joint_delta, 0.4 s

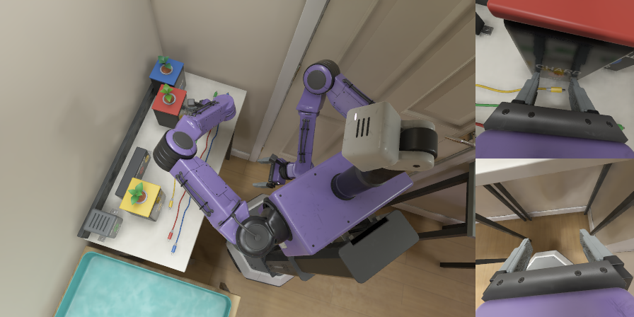R joints 99 -9 32 132 -18 79 114, 264 27 818, 46 49 -74, 72 -69 -1, 94. L joints 101 17 49 91 35 88 103, 590 168 893, 49 46 -74, 69 -73 0, 58. Torso joints 795. Base. Camera 70 362 1967, 24 -24 -94, -52 -85 8

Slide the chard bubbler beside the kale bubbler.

R500501502496505493500500 L498539495487494439461500 B500500500
